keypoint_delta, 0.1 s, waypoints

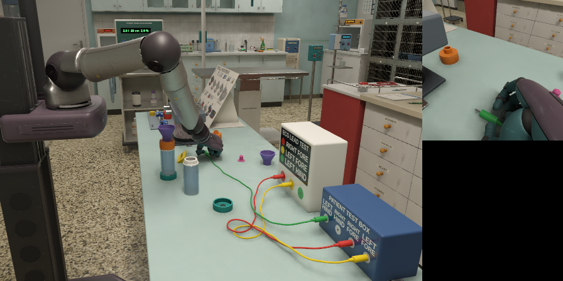R -17 479 1295, -24 85 48, 89 0 45, 10, tips 17 29 106, 18 65 107, 6 43 74, -10 40 66, -21 39 59. Base. Camera 486, 0 31 95, 100 0 0

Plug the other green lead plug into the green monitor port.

R499510500505498504495498499t500503500i500493500m500501501r500499500l500500500 B500500500
